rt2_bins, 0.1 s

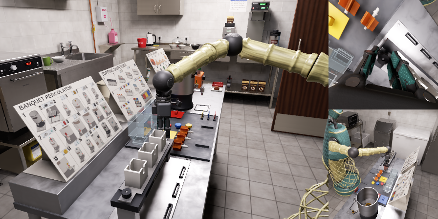R 826 -26 149, -1 0 -100, -32 95 0, 35. Base. Camera 642 829 614, 19 -91 -38, -98 -21 0

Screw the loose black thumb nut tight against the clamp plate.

0 127 128 128 128 128 131 175 128 128 128
